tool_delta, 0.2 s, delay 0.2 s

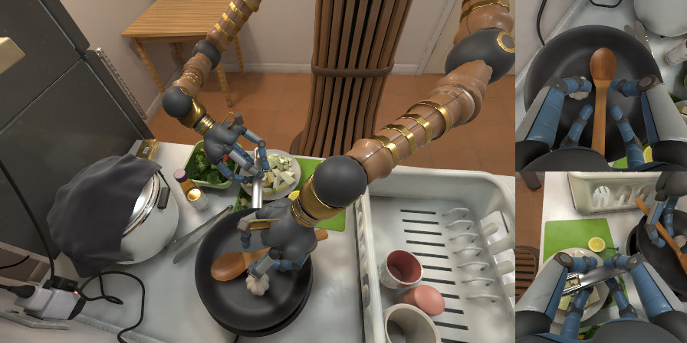R -73 560 401, 65 65 -38, -74 45 -50, 28, tips 0 -23 178, 20 0 177, -4 25 179, -18 1 176. L -70 569 173, -55 83 -13, -76 -43 48, 57, tips 0 38 179, 37 0 179, 0 -38 179, -38 0 179. Camera 686, -11 81 58, 99 13 0

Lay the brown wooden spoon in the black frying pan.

R500500500500500500513t500492500i510500501m502508500r491500501 L508513449500501500504t500503500i504500500m500497500r497500500
